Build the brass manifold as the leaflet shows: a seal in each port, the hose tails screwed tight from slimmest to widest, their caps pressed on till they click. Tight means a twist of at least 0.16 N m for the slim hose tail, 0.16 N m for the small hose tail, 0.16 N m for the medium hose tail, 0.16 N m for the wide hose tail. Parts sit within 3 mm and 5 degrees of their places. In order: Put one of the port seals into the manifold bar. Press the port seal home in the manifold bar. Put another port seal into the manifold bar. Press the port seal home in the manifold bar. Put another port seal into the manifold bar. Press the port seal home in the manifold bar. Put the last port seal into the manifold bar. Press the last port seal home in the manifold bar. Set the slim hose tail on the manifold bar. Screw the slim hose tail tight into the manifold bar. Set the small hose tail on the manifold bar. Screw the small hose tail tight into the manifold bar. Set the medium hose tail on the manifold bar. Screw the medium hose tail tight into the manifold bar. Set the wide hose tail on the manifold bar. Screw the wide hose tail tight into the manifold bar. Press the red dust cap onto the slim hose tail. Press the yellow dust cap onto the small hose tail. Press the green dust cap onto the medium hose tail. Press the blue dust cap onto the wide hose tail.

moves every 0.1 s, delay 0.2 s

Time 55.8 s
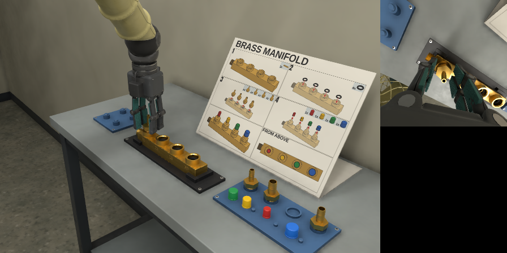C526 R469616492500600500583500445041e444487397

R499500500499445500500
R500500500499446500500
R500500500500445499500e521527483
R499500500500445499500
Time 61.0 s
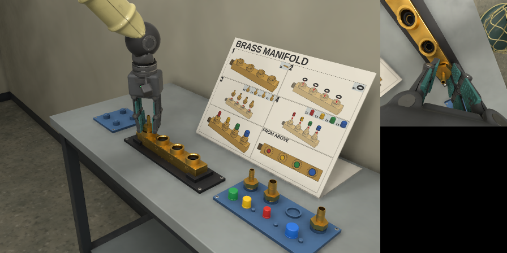C526 R470617492500600500403500526030e397473447

R499499500500507500500
hold
hold
hold
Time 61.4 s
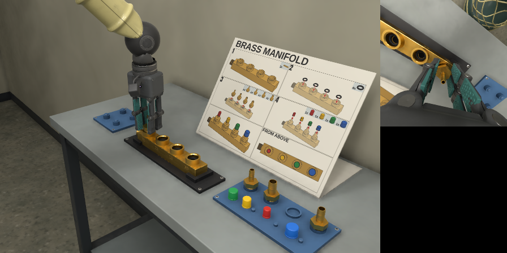C526 R470617492500600500417500556030e390476456

R499499501500500500515
R499499501500500500511
hold
hold
R500500499500498500500
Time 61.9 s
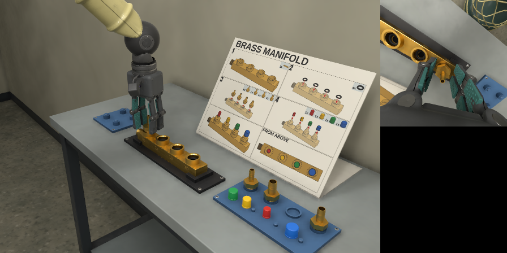C526 R470617492500600500417500556043e389476456

R500499499500481500500
R500499500500459500500
R501500500500447499500
R501501500499445499500e533493462
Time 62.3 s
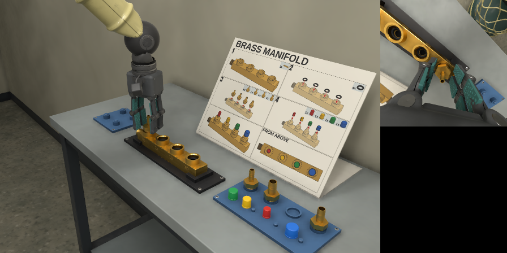C526 R469616492500600500408500539041e391475453

R499500500499445499500
R500499500499446500500
R500499500499446500500
R500500500500445499500e535504462
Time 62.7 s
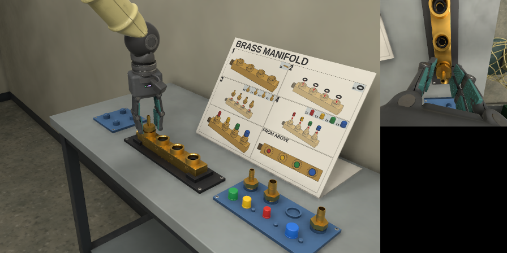C526 R470617492500600500410500457041e405472437

R500500500500445499500
R500500500499446500500e536510463
R500500500499446500500
R500501500499446499500
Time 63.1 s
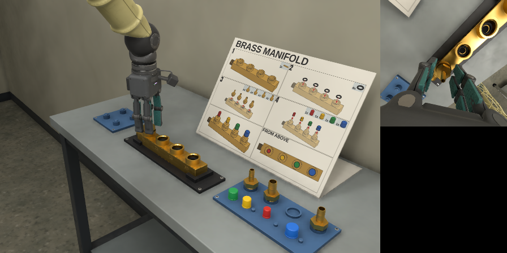C526 R470616492500600500472500404041e419473422

R499500500500445499500e534518466
R499499501500445499500
R500500500499445499500e534524468
R500501500499445499500
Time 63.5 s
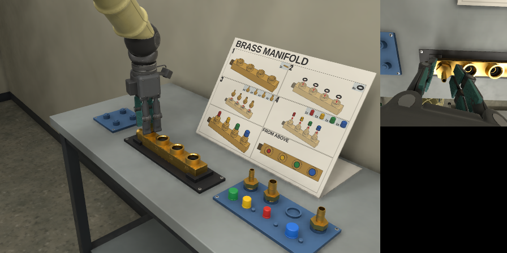C526 R469616492500600500552500415041e434480407

R500500500499445500500
R499500500499445500500e529527476
R499500500499445499500
R500501500500445499500e525527480
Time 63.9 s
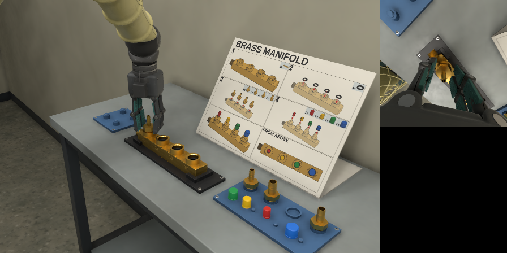C526 R470617492500600500596500471041e448490394

R500500500500445499500
R500500500499445499500e521527484
R499501500499445499500
R499501500499445500500e517526488
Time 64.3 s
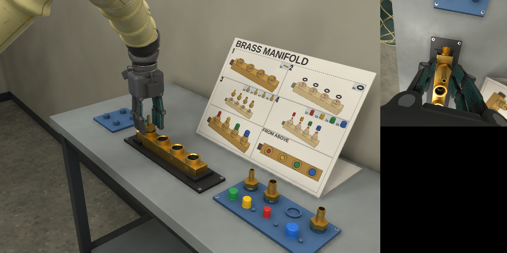C526 R470616492500600500580500560041e459502385

R499500500499446499500
R500500500500447499500e513522491
R499499501500447499500
R499500500499447499500e512520493
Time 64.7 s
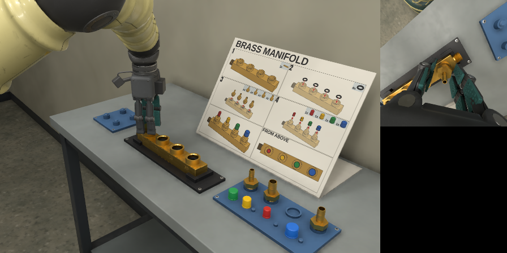C526 R470617492500600500509500600041e466512380

R500500500499448499500
R500501500499448500500
R499500500499459500500e507514496
R499500501500481500500
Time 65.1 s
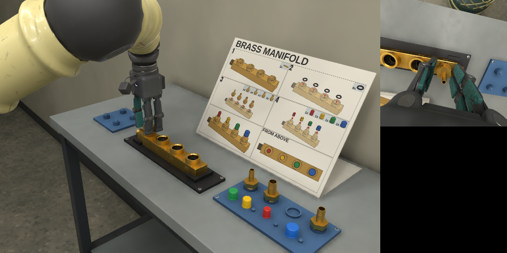C526 R470617492500600500435500576041e471521377

hold
R500499500500500500500
hold
R500500500500500500479
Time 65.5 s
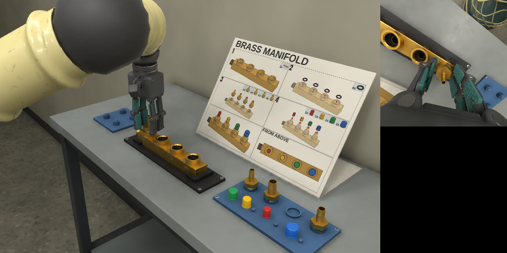C526 R469617492500600500417500556041e473525376

hold
hold
hold
R500500500500512500500
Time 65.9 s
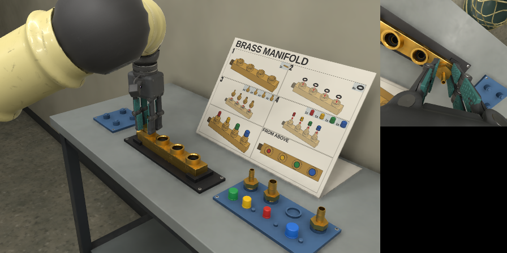C526 R469617492500600500417500556029e473525376

R499500500500533500500
R499500500500547500500e492485504
R500500500501552501500
R500500500501553501500
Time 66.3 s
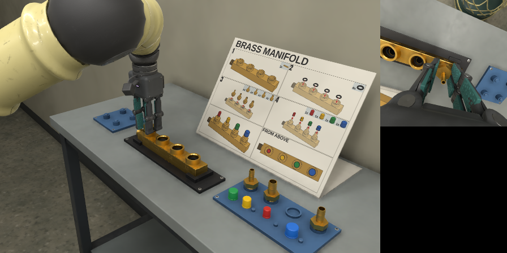C526 R469617492500600500439500579030e471522377

R500500500501554501500e489481507
R500500500501555501500
R500500500501555501500e487479509
R500500500500554500500
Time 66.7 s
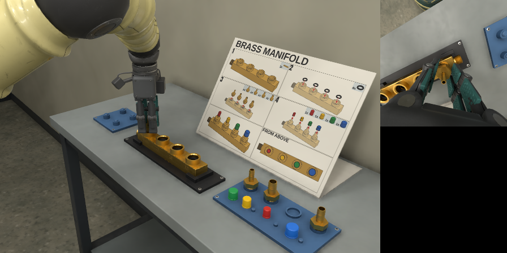C526 R469617492500600500515500599030e467514379

R500500500500555500500e484477512
R500500500501555501500
R500500499501555501500
R499500499500555501500e478473518
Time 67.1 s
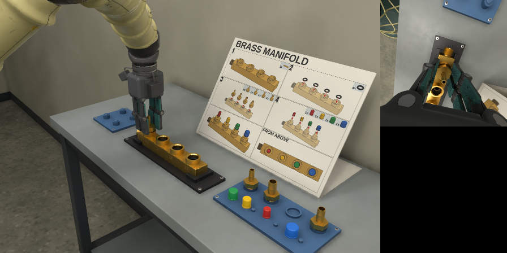C526 R470617492500600500583500556030e461505384

R499500500500555501500
R499499500500554501500e474474522
R499499500500555501500
R499499500500555501500
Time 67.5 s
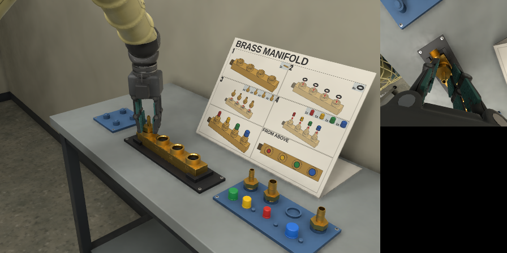C526 R470617492500600501597500476030e451493391

R499499500500555501500e470477528
R499499500501555501500
R499499500501554501500
R498499500501554501500e467483532
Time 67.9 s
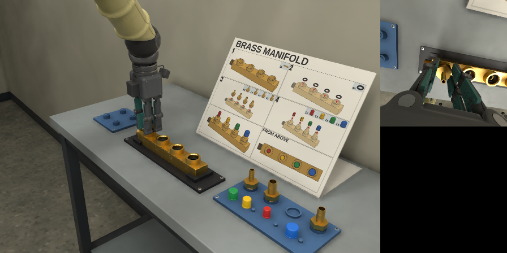C526 R470617492500600500548500412030e438483403

R498499500501554501500
R498499500501554501500
R498499500500554501500e466491535
R498499500500555501500
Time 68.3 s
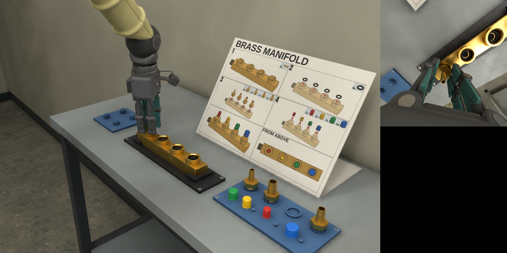C526 R470617492500600500468500405030e424475417

R498499500500555501500e467496536
R498499501500555501500
R499499501500554501500
R499499500500554500500e468503537
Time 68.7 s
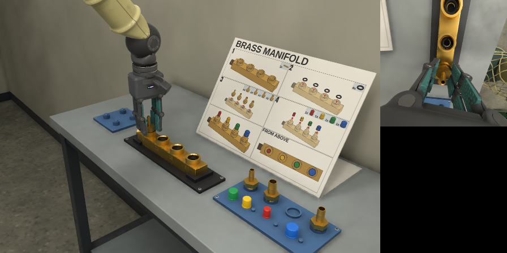C526 R470617492500600500408500461030e410472432

R499499500500555500500
R499499500501549501500
R499499500500536500500
R499499500500522500500
